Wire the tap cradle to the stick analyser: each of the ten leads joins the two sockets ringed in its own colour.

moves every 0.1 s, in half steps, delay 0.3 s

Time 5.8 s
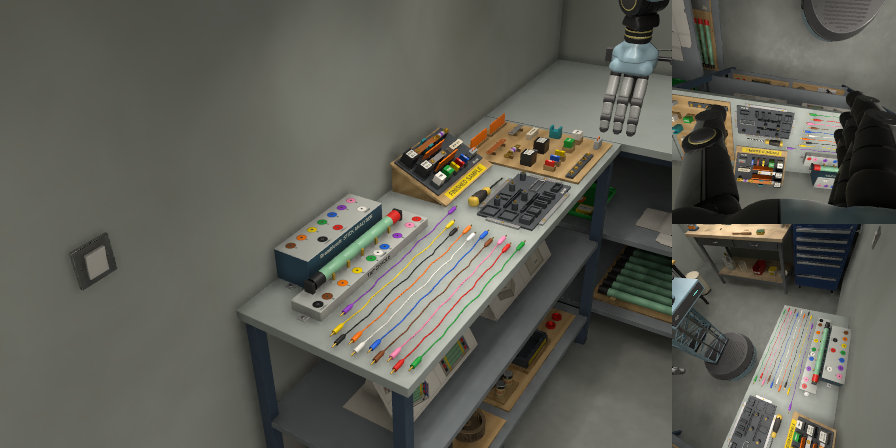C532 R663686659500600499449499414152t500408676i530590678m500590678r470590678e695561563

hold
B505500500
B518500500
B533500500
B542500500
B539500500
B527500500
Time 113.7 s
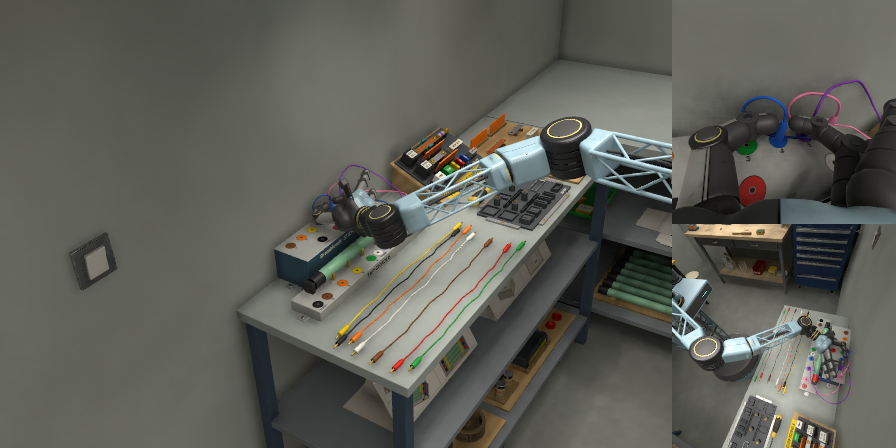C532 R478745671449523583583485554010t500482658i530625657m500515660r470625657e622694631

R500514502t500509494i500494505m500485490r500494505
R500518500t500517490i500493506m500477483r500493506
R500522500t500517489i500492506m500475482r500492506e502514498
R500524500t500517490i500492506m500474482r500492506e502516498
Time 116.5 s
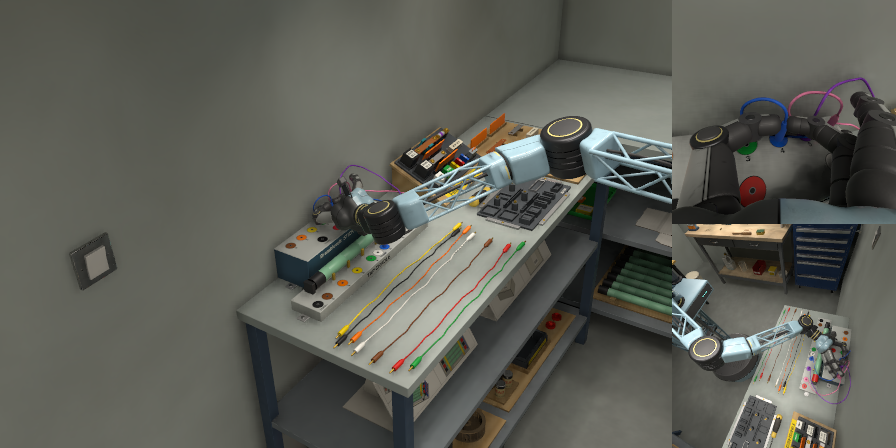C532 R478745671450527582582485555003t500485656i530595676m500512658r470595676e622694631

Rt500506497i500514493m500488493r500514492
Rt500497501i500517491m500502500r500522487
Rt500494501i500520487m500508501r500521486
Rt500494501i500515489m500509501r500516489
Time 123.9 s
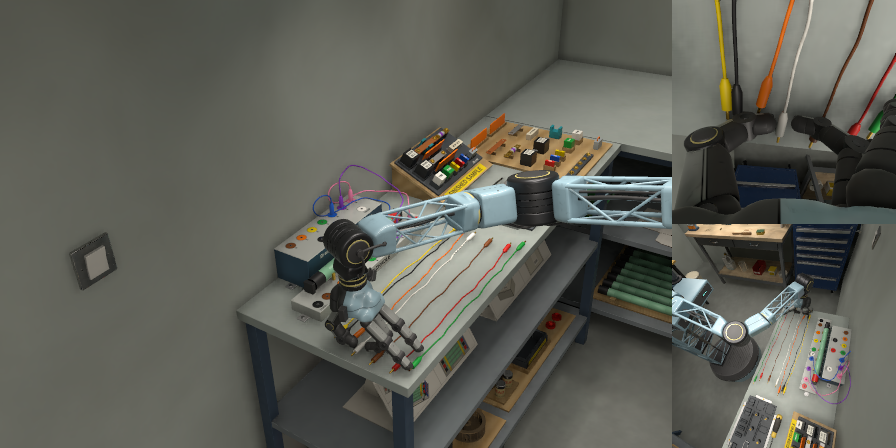C532 R495775559505600497588495453018t500478658i530625657m500519660r470625657e598712607

R500496500t500505500m500495500
Rt500504500m500495500
Rt500503500m500495500
Rt500503500m500495500
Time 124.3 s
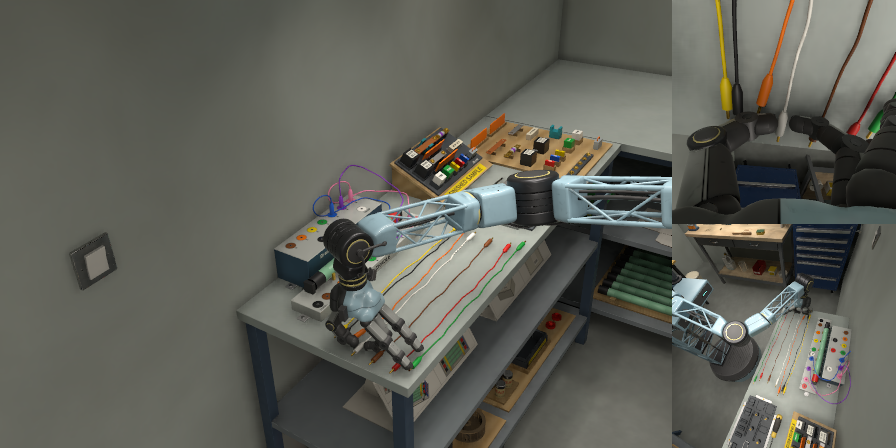C532 R495774559505600497588495453011t500481658i530625657m500516660r470625657e598712607

Rt500502498i500499501m500496497
R500498500t500509494i500495504m500485490r500496503
R500492500t500515490i500493506m500476483r500493506
R500480500t500517489i500492506m500474481r500493506
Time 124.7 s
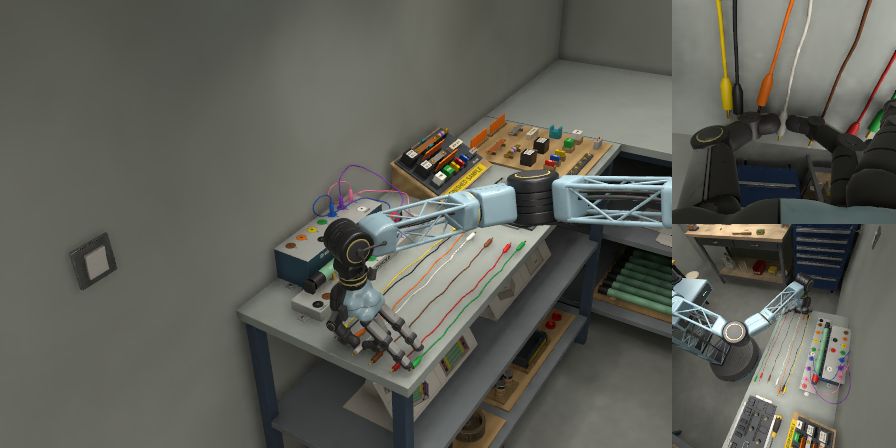C532 R495774559504600497588495453005t500484658i530625657m500512661r470625657e598712607

R500464500t500518488i500492506m500472480r500492506
R500454500t500519488i500492506r500492506e494482501
R500466500i500492505r500492506
R500486500t500519487i500492505r500492505
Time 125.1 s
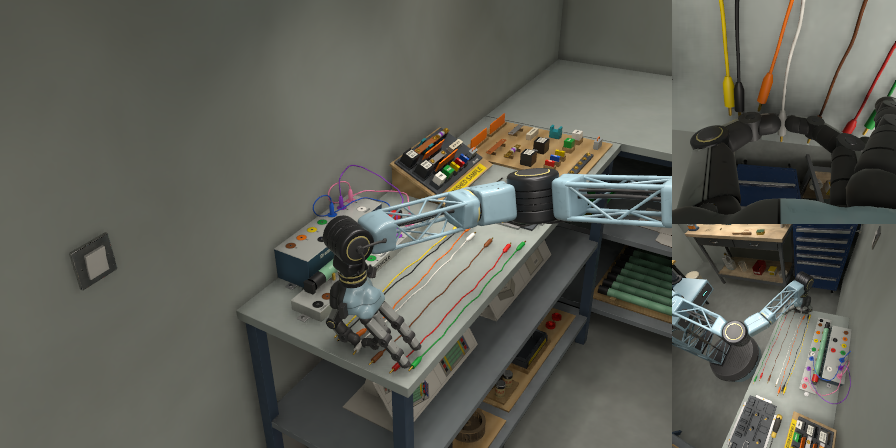C532 R495771559505600497588495453004t500484658i530617663m500511660r470618663e598711607

Ri500492505r500492505
Ri500492505r500494504
R502496500502498500500i500492504r500493504
R503480508506492503500i500492504r500495502
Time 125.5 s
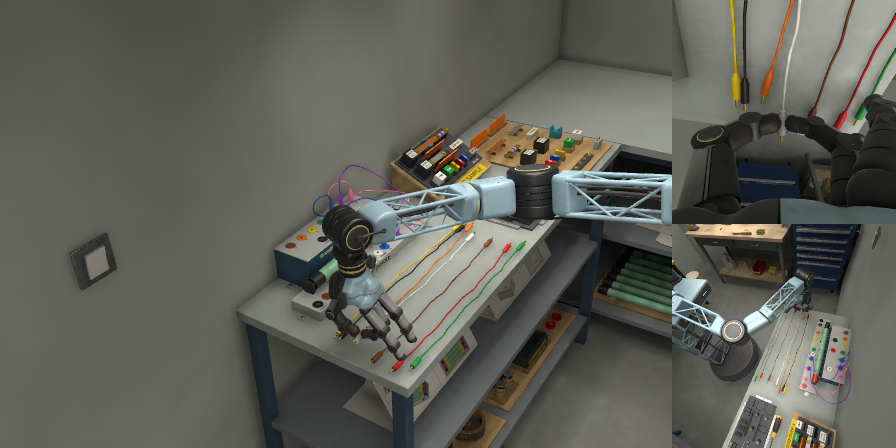C532 R495766559504600497588495453003t500484659i530607669m500511660r470608670e597708607

R504460522510482503500i500493503r500498501
R508448547520470506500r500497501
R512448569529460509500
R517454582537458509500e530446543
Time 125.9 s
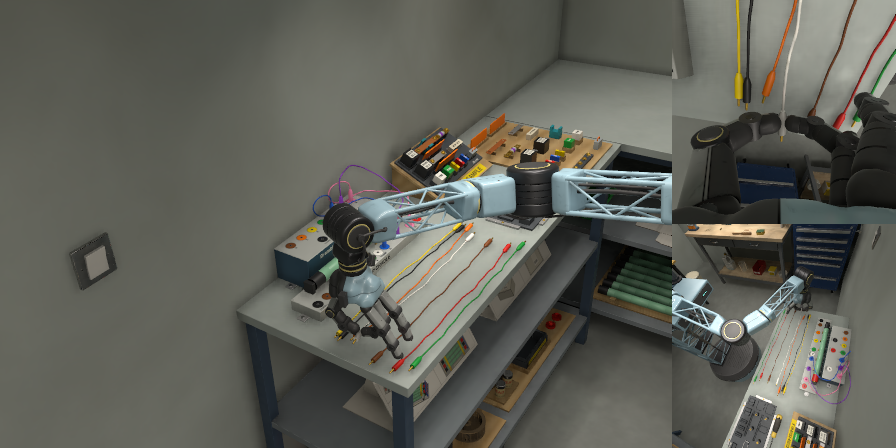C532 R495764560503600500590497456003t500484659i530598675m500511660r470600674e597707608

R518462588541460508500m500472480r500497501e532448541
R518472588546464506500e531448537
R516476590548468506500e535446537
R518480590550472507500
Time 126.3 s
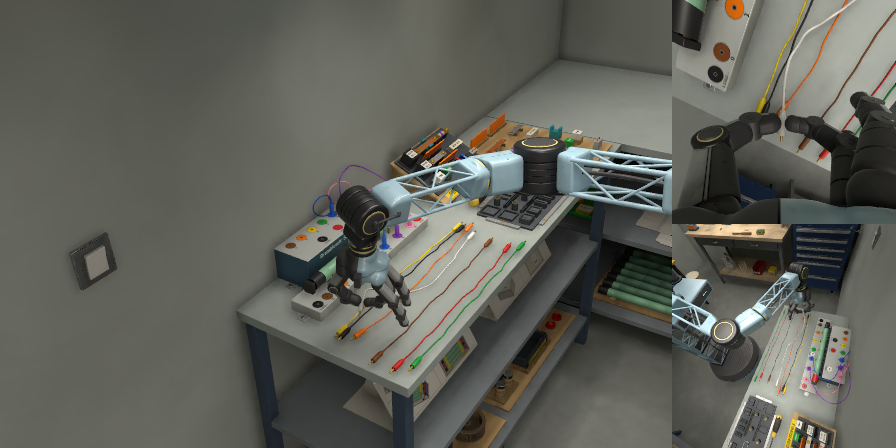C532 R497754574495598521598509482003t500484659i530595676m500511660r470597675e601696615

R518484592552474505500
R518490592554478505500
R518492592556482505500e524458520
R518496592556484507500e519466514
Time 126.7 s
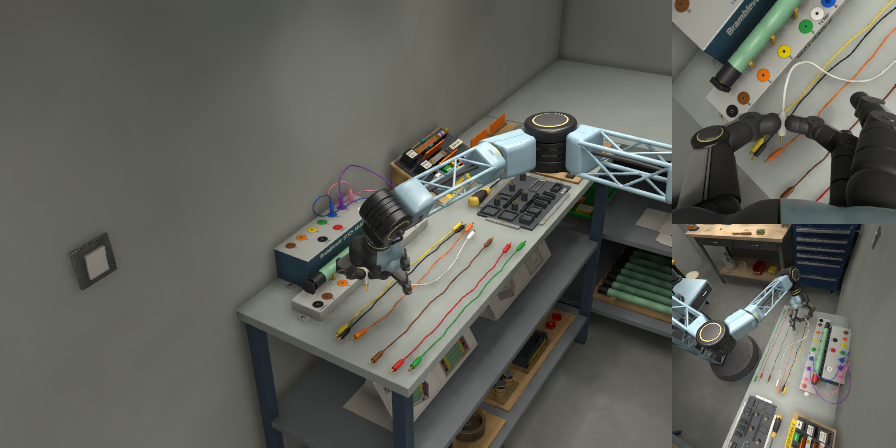C532 R500749594482585550598515509003t500484659i530594676m500511660r470595676e608685623

R518500594558488507500e513472509
R518506594558490507500e508478505
R516510594558492507500e500490500
R516518594557494509500e496504498
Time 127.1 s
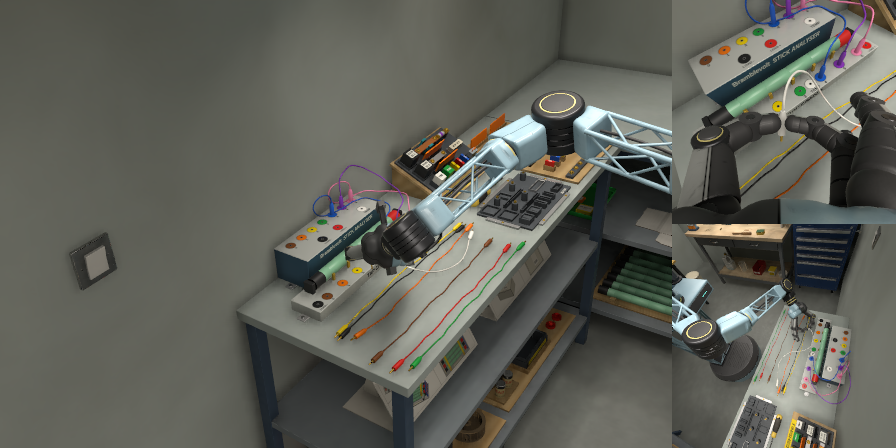C532 R504747613471559575595512528003t500484659i530594676m500511660r470595676e614676627

R516526590557494511500
R514536572547496510500
R507536551535498507500
R505532529520500506500
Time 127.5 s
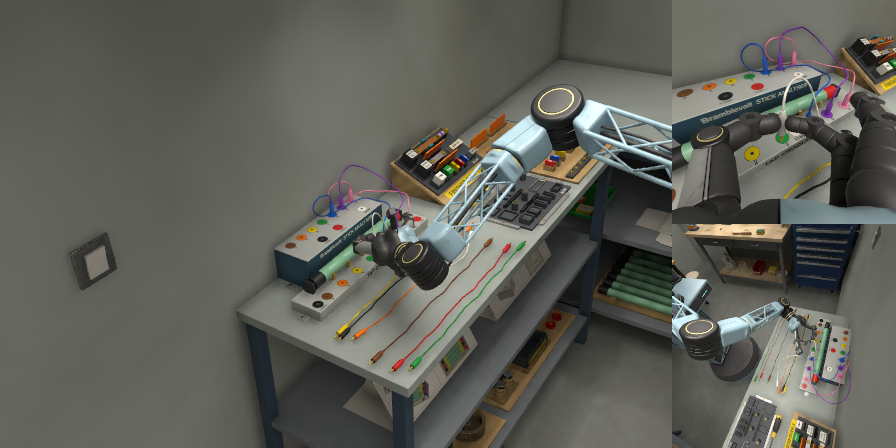C532 R507749633464524590593504536003t500484659i530594676m500511660r470595676e615673628

R503528512
R502516504
R500506502
hold
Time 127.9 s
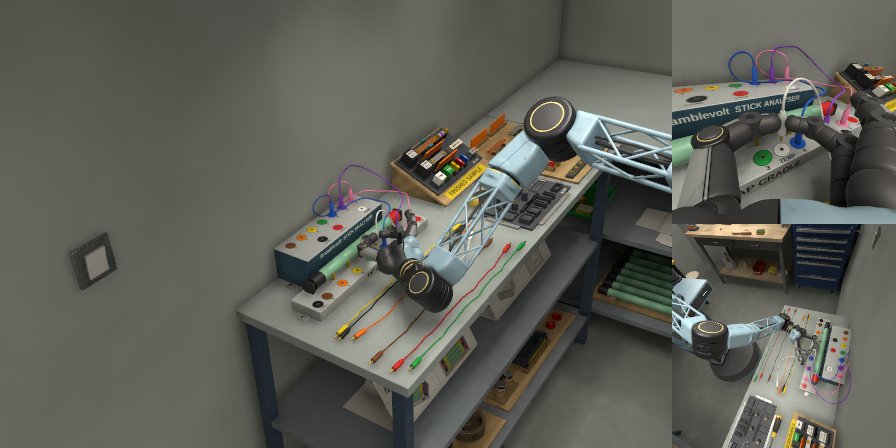C532 R508755643462502592592500538003t500484659i530594676m500511660r470595676e612679626

hold
hold
R500504500
R500510500
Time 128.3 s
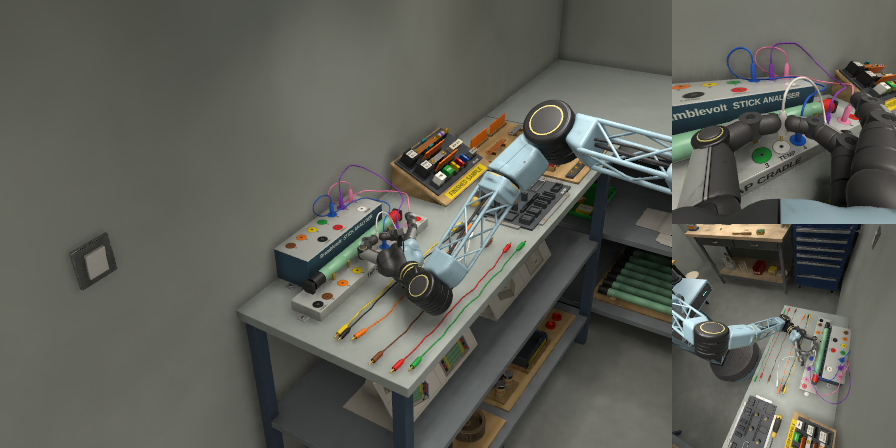C532 R509757643462502592592500538003t500484659i530594676m500511660r470595676e611681625

R502512500
R502512500
R500510500
R500508500
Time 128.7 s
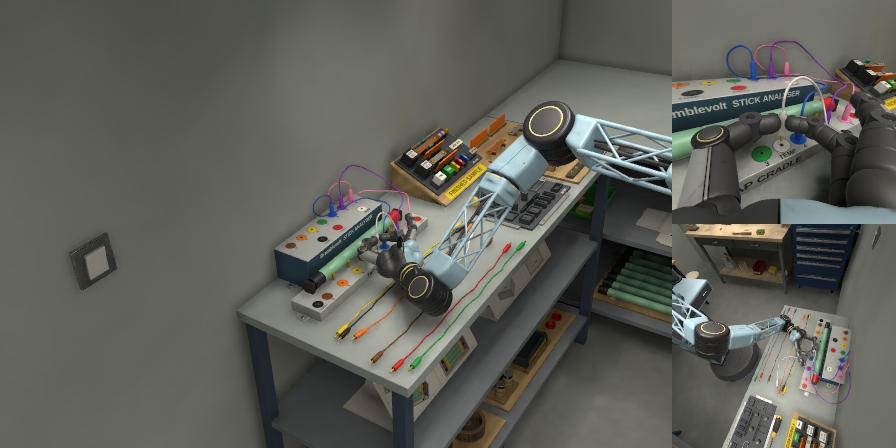C532 R508758643462503592592500538003t500484659i530594676m500511660r470595676e611682625

R500506500
R500506500
hold
hold
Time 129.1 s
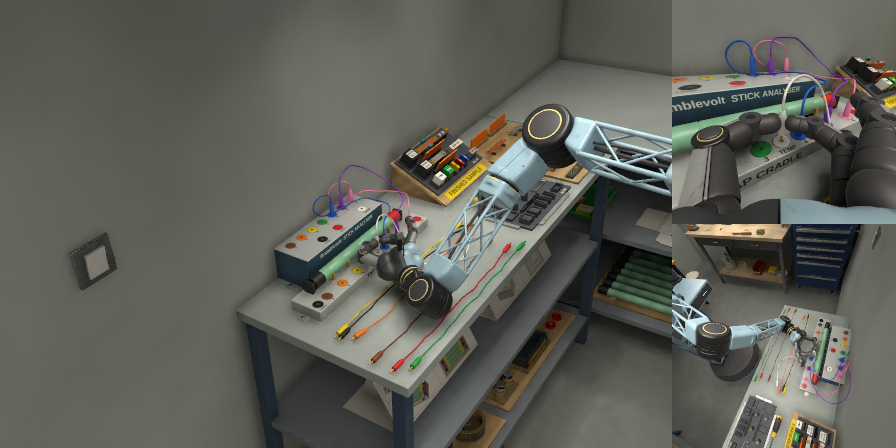C532 R509760643462503592592500538003t500484659i530594676m500511660r470595676e611683625

R500502500t500519486m500473481r500499500
hold
hold
R500506500
R500512500
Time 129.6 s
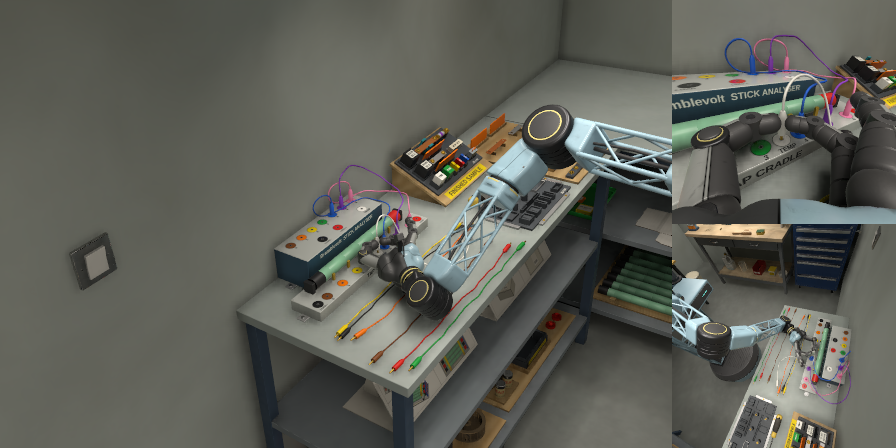C532 R509760643462503592592500538003t500484659i530594676m500511660r470595676e611684625

R500520500
R500522500
R500524500
R500522500t500519487m500471479
hold
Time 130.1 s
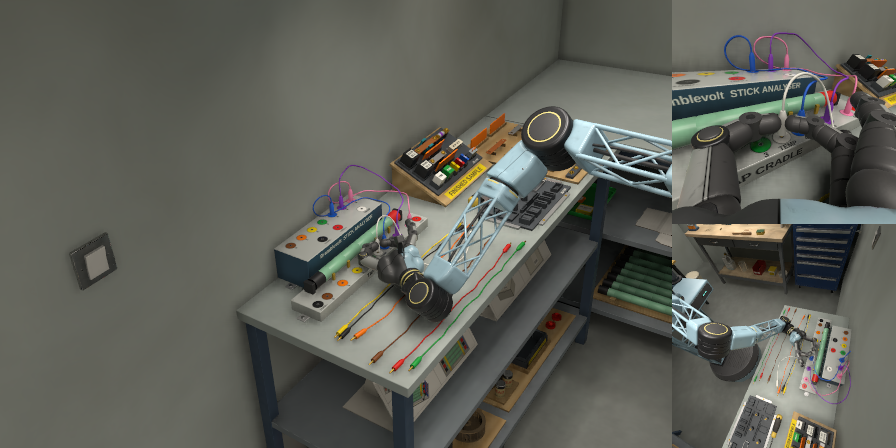C532 R509762643462502592592501538003t500484659i530594676m500511660r470594676e611685625

hold
hold
hold
hold
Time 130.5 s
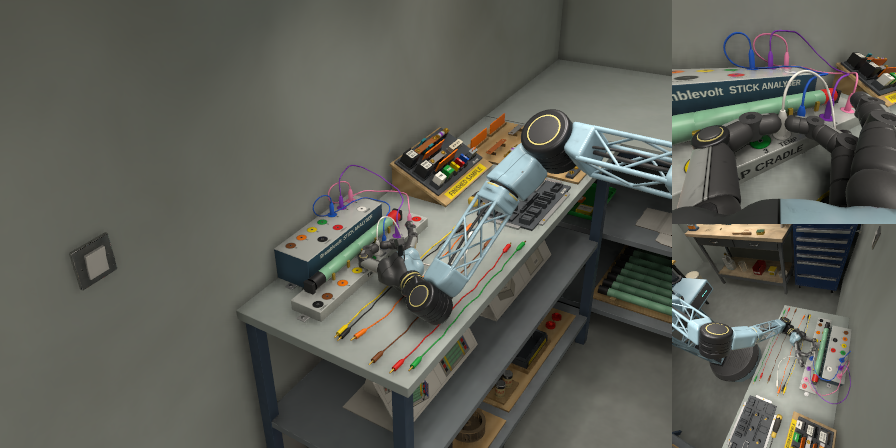C532 R509763643462502592593501538003t500484659i530594676m500511660r470594676e610686624

R500508500
R500500500
R500498500
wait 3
Ri500501500m500471480r500501500
Rt500513491i500508497m500479486r500508496
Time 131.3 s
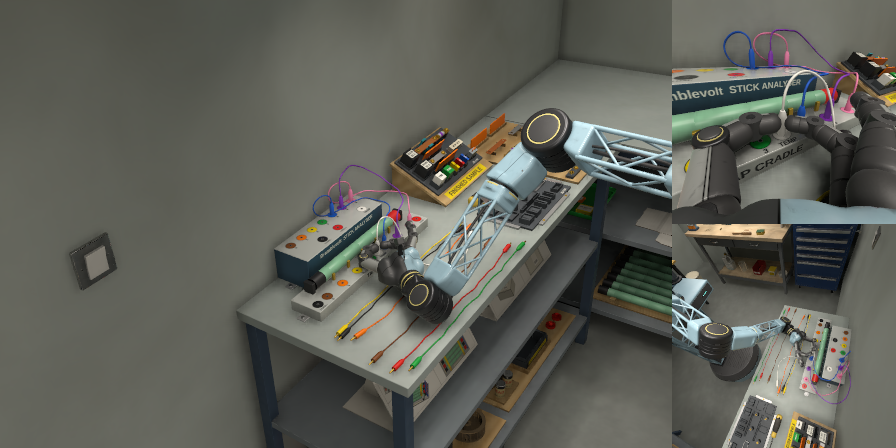C532 R509763643462503592592500538003t500484659i530594676m500511660r470594676e610685624

Rt500502497i500516491m500495495r500517491
R500500500t500494500i500521487m500508499r500522487
Rt500493500i500519487m500510500r500517489
Rt500493500i500513491m500510501r500513490
Rt500497500i500509493m500505501r500509493
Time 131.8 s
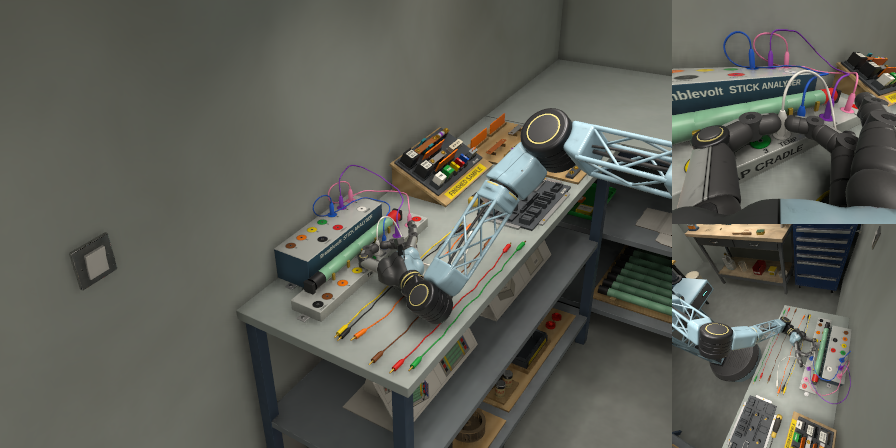C532 R509763643462503592592500538003t500484658i530602673m500511660r470602672e610685624

Rm500501501r500506495
hold
Rm500499500
R500502500
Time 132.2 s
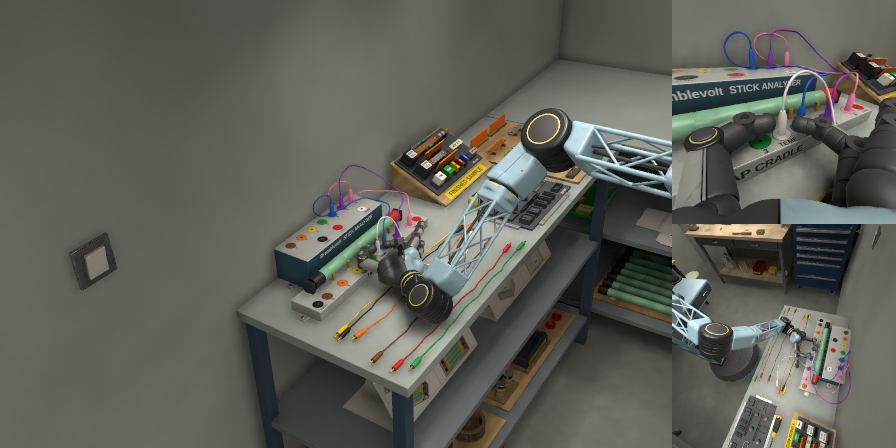C532 R509763643462503592592500538019t500478658i530623659m500521660r470622659e610685624

R500502498
R500500496
R503498488
R508496483
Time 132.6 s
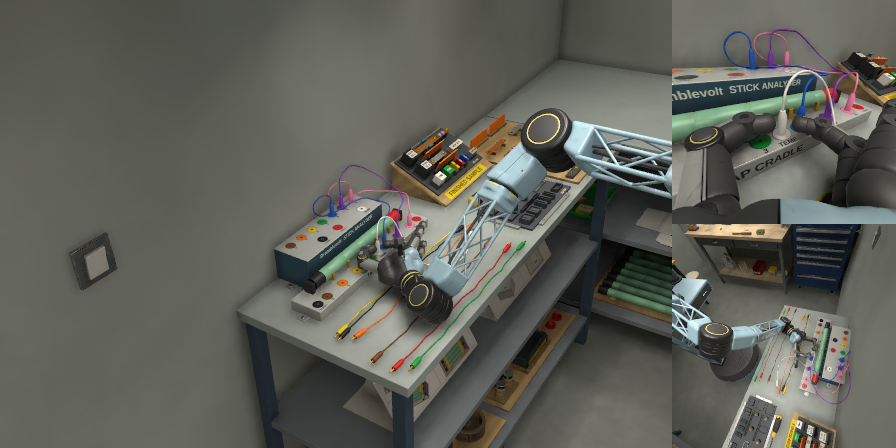C532 R509763643462503592592500538019t500478658i530625657m500520660r470624657e610686624

R512488473
R515476467500498498500
R515462467499492490500
R519452472500482482500
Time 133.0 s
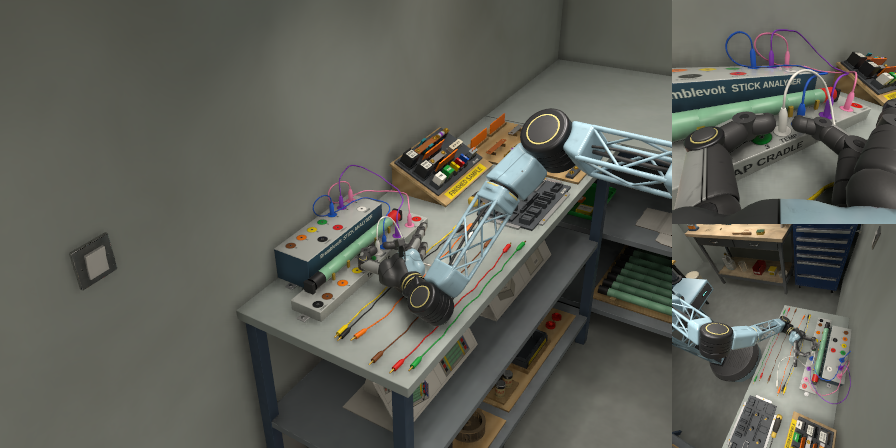C532 R509763641462503592592500538019t500478658i530625657m500520660r470624657e610685624

R524444476499472472500e545402530
R530444479499466464500e567394538
R535442485502464460500e577386535
R539446490504464460500
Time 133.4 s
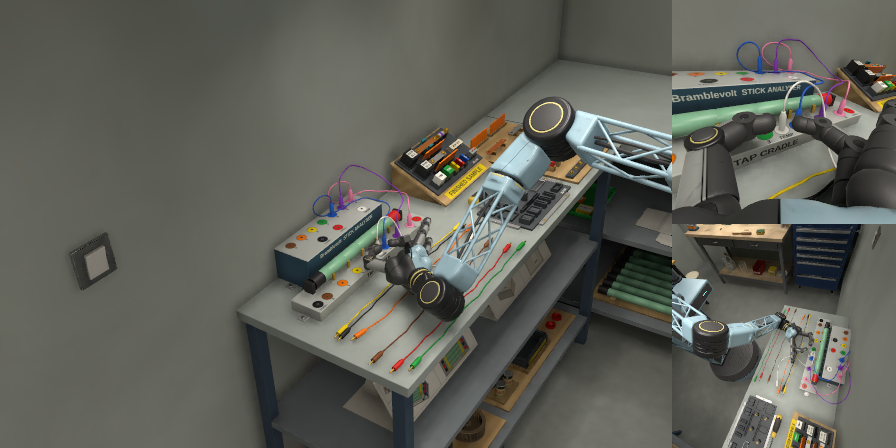C532 R512757635456506590590495544019t500478658i530625657m500520660r470624657e612677626

R540446498506464460500
R544450504508462461500e593382513
R551454511510462459500e620408523
R556458519512462459500e638424527
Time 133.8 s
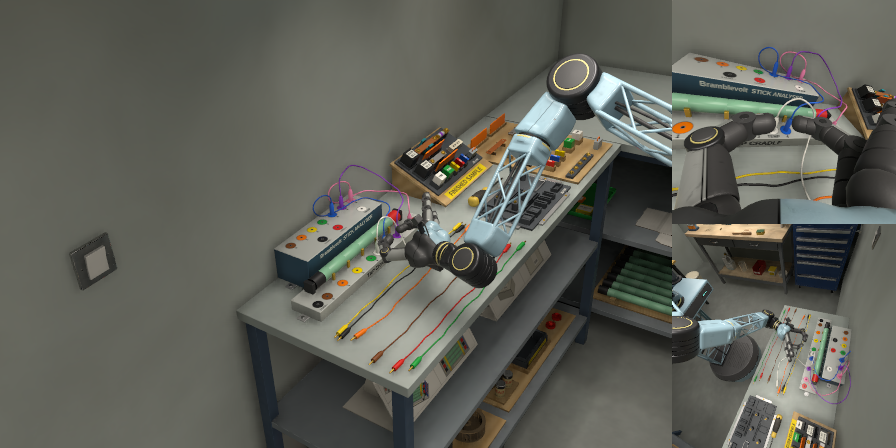C532 R519745631439518577572473564019t500478658i530625657m500520660r470624657e626654632

R558460523514460459500e641426517
R560466528514460459500e638428507
R561474534516460459500e620420489
R559478539518458459500e589402466
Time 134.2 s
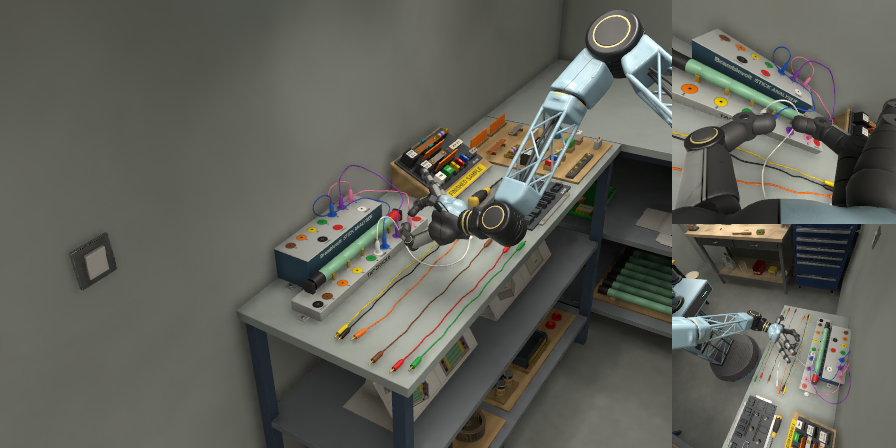C532 R528736632428532561543451576019t500478658i530625657m500520660r470624657e647633636

R556484541518458459500e563394449
R558490545520460460500e541400442
R558498547520462460500e525416442
R556504547520462460500e509428447
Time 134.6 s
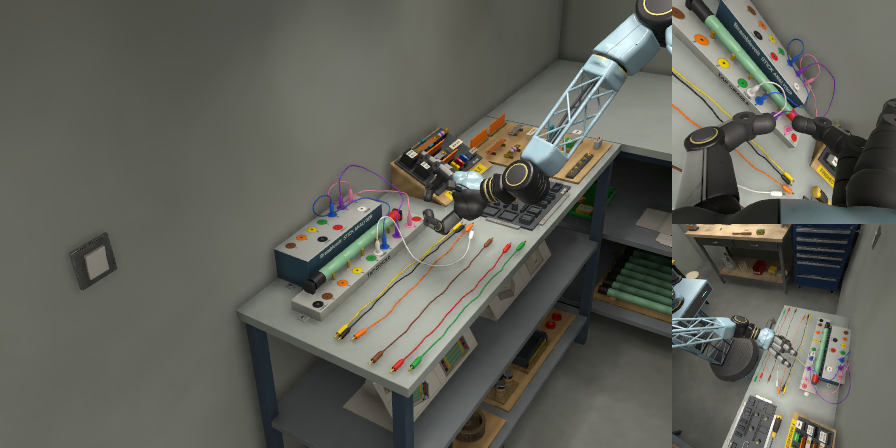C532 R540731637424547545505435576019t500478658i530625657m500520660r470625657e670617634

R552512545520462460500e494440451
R550518545520462460500e478450456
R546524544518462459500e464460459
R542528542518462459500
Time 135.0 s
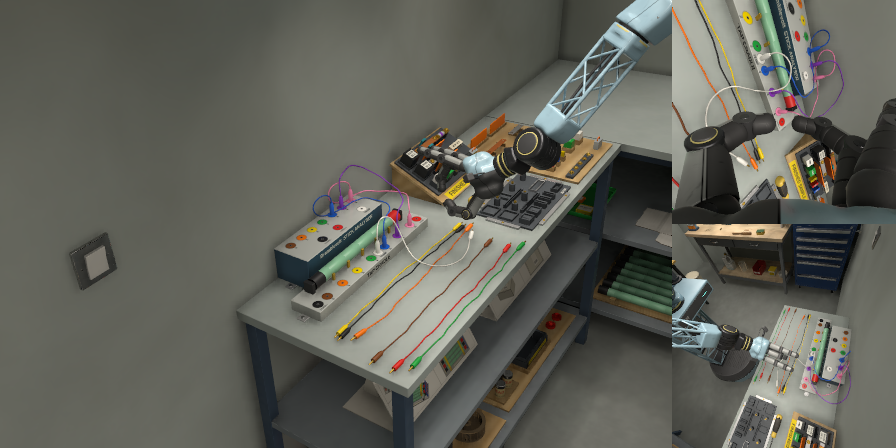C532 R552731646428562532466429561019t500478658i530625657m500520660r470625657e676599623

R539538540516464457500
R535544537516464455500
R527548533512464455500
R522554528508466453500
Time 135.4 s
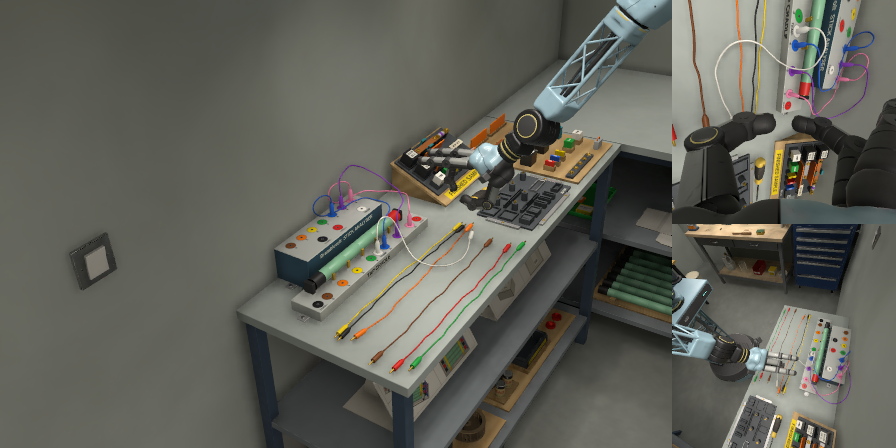C532 R562736655440576523433436537019t500478658i530625657m500520660r470625657e671592615

R516560524500468452500
R508564519492472451500
R507560515484478456500
R503552510481486468500
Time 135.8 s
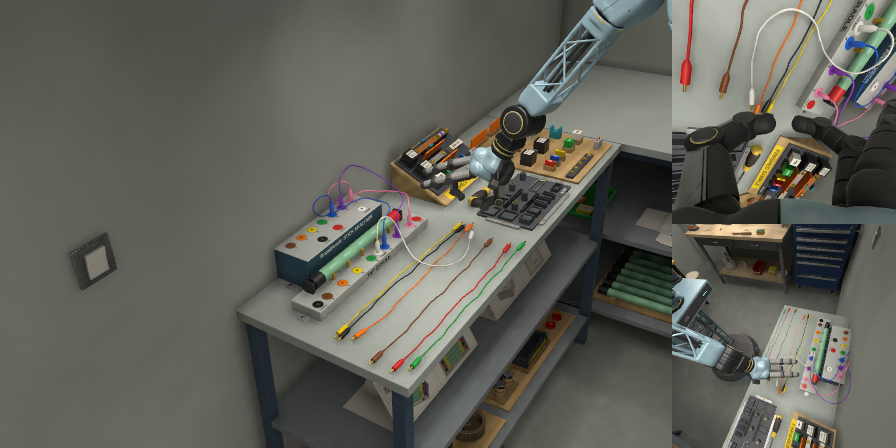C532 R569746662460590517410458512019t500478658i530625657m500520660r470625657e655591611

R501544506484494480500
R500536502
R500524498
R500510498500500500500
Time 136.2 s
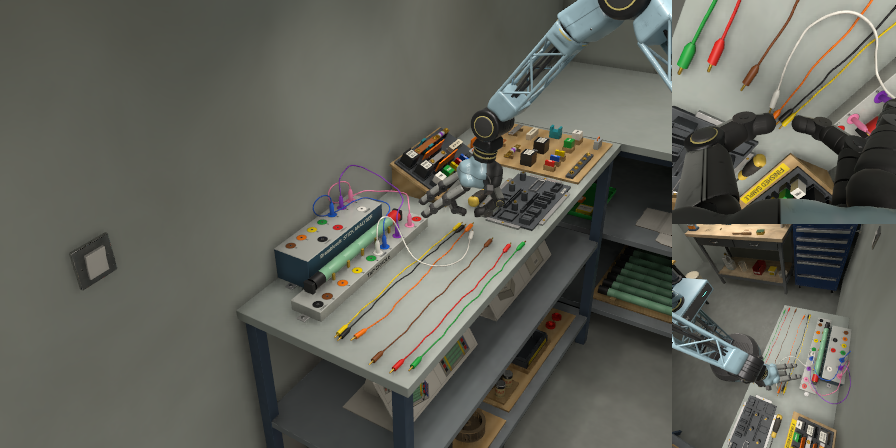C532 R571758665485599504401486497019t500478658i530625657m500520660r470625657e640602614

hold
hold
hold
hold
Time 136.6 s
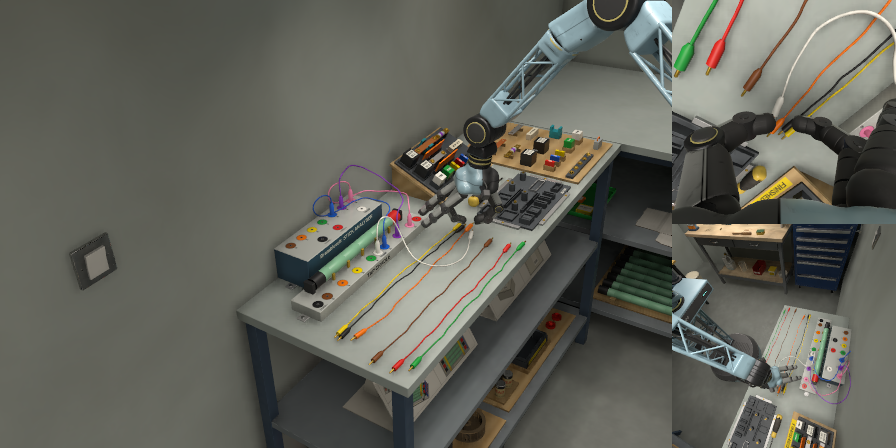C532 R571763665489599500401489497019t500478658i530625657m500520660r470625657e638607617

R500514498500498496500
R500528498501496494500
R498542498501494492500
R498542500501494494500
R500538498500496496500
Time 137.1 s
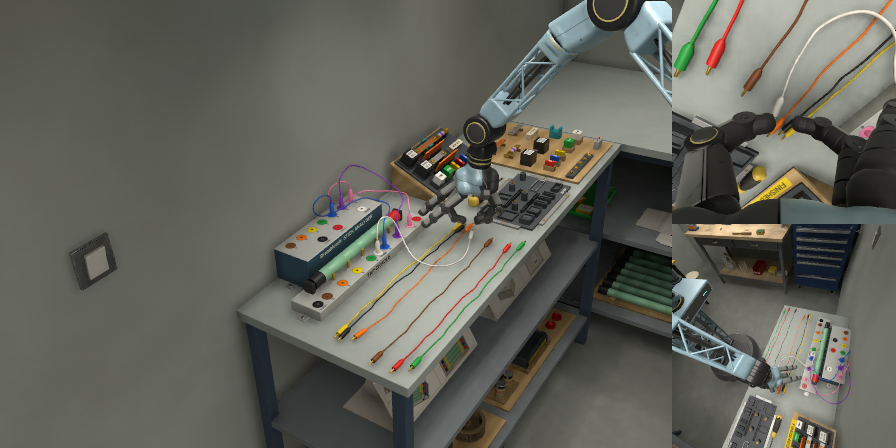C532 R571764665490600500401490497019t500478658i530625657m500520660r470625657e637607617

R500530498500498498500
R500518500
R500510500
hold
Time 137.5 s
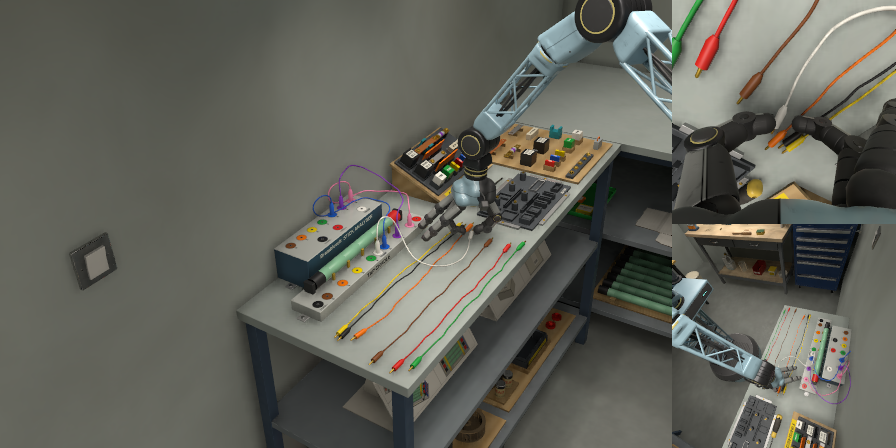C532 R571772664494600499400494493019t500478658i530625657m500520660r470625657e632613618

hold
hold
R500502500
hold
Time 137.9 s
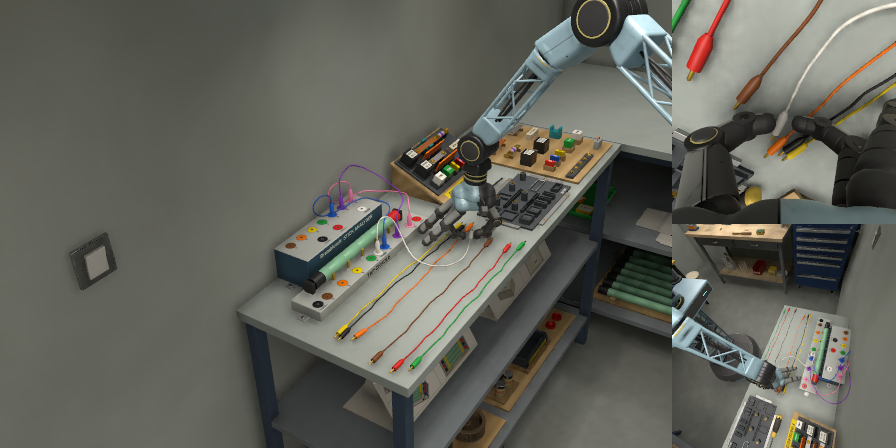C532 R571775664495600499400495493019t500478658i530625657m500520660r470625657e631615619

R500502500
hold
hold
R500500500t500503500m500497500
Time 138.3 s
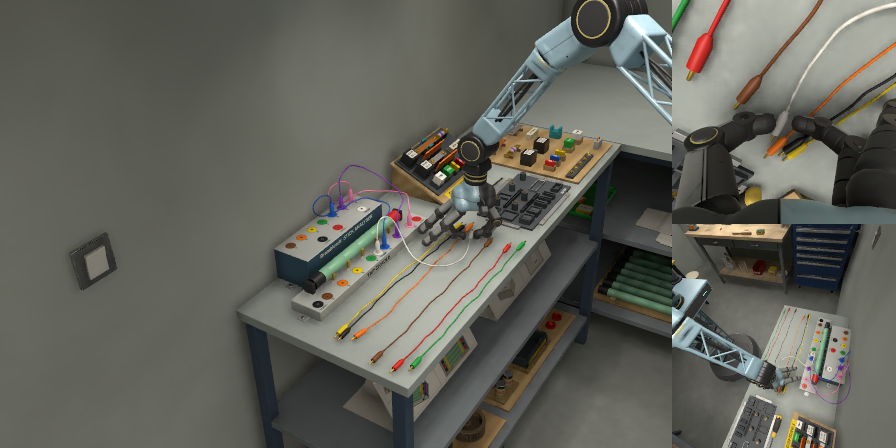C532 R571775664495600500400495493019t500478658i530625657m500520660r470625657e631615619

R500496500t500505500m500495500
Rm500495500
Rt500504500m500495500
Rt500503500m500495500
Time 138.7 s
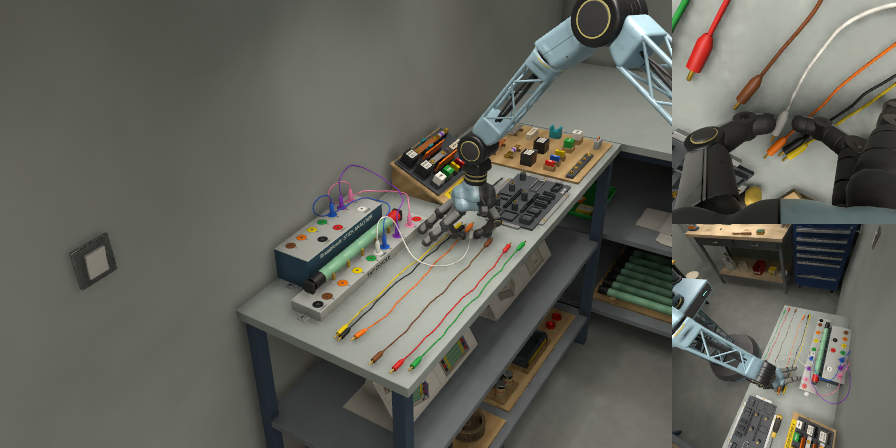C532 R571775664495600500400495493018t500478658i530625657m500519660r470625657e631615619

Rt500503500m500495500
Rt500502499i500499500m500496498r500499501
Rt500508494i500496503m500486491r500495505
Rt500515490i500493506m500477483r500493506
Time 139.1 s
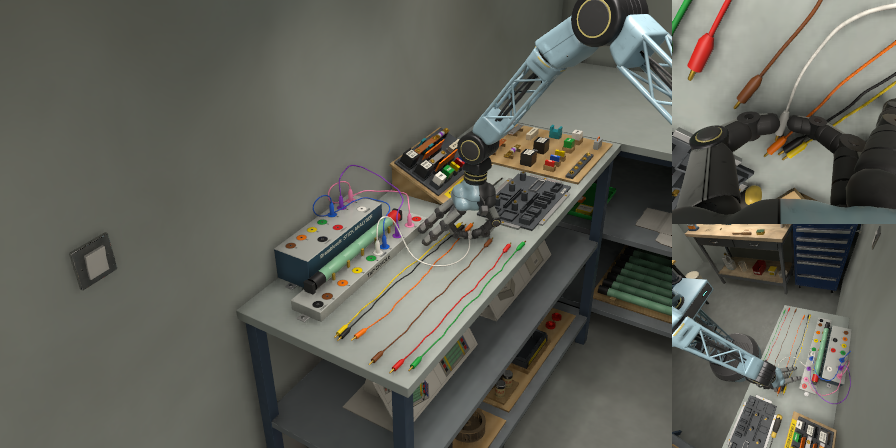C532 R571775664495600500400495493007t500483658i530625657m500513660r470625657e631615619

R500498500t500516489i500492506m500475481r500493506
R500490500t500518489i500492506m500473481r500492506
R500480500i500492506m500472481r500492506
R500464500i500492505r500492506
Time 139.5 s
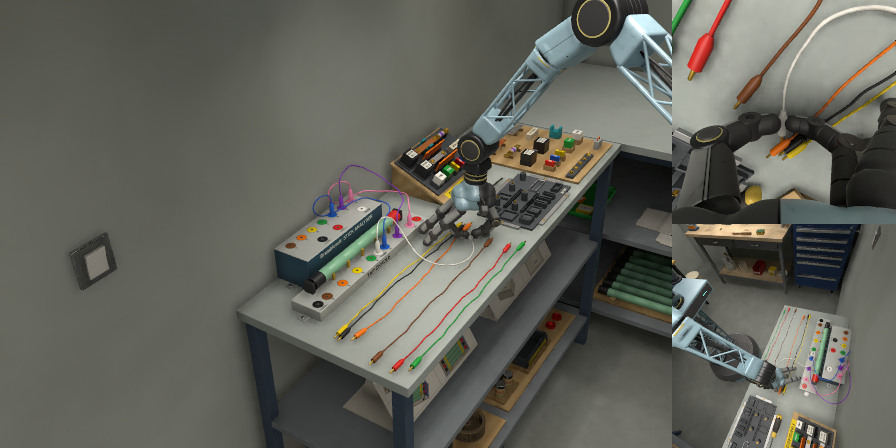C532 R571775664495600499400495493004t500484657i530621660m500511659r470621660e631615619

R500456498i500492505m500472480r500492505
R500466498i500492505r500492505
R500486498i500492505
Ri500492505m500472479r500494503
